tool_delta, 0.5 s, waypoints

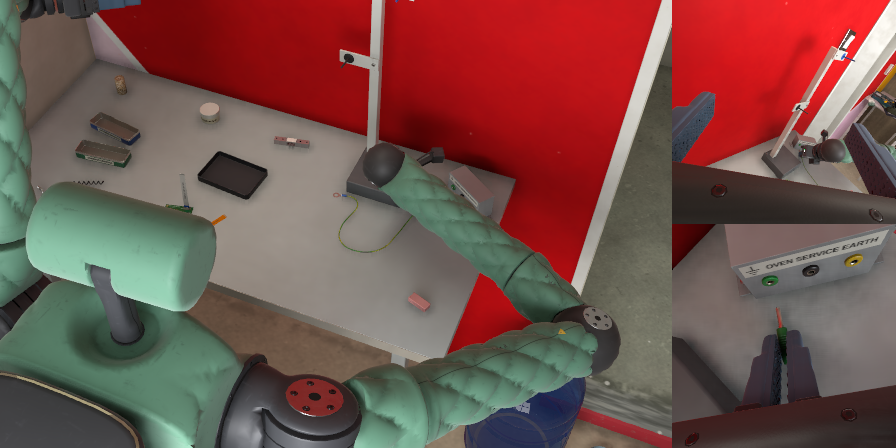R 201 1400 1295, 52 80 31, 51 0 -86, 7. L -378 955 1412, 96 7 29, 30 -20 -93, 110. Camera 1423, 0 75 66, 100 0 0

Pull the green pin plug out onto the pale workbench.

R495500505500500500493 L500500500500500500500
